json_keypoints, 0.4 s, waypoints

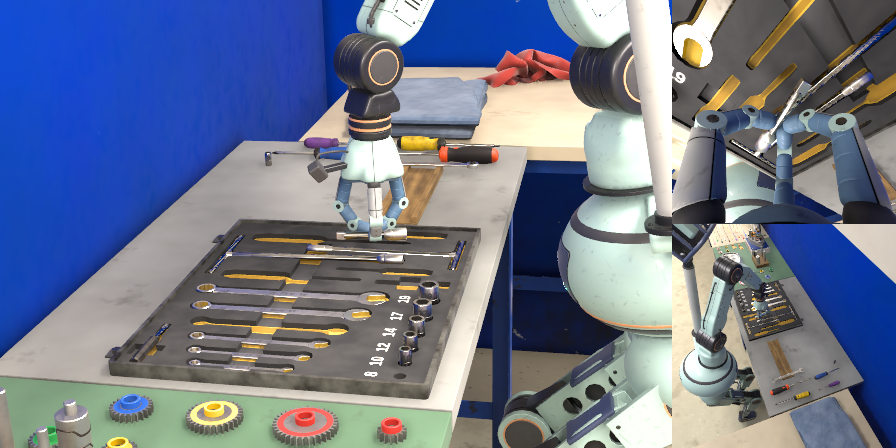R 301 234 854, 1 0 -100, 29 -96 1, 5, tips 0 -18 132, 6 4 132, -5 4 133. Base. Camera -21 1704 1423, 23 -91 -34, -97 -23 -5
{"arm": {"points": [300.3, 234.9, 974.3, 297.8, 246.5, 854.2, 305.0, 222.2, 854.4], "thumb": [0.0, -17.8, 132.2], "index": [6.5, 4.1, 132.3], "middle": [-5.3, 3.8, 133.0]}, "base": [0.0, 0.0, 0.000]}

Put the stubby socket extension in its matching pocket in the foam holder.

{"arm": {"points": [235.9, 293.9, 959.0, 235.7, 303.5, 839.0, 236.3, 283.5, 839.0], "thumb": [0.0, -12.1, 129.2], "index": [0.4, 0.6, 127.2], "middle": [2.2, -1.5, 126.8]}, "base": [-0.1, 0.2, 0.000]}
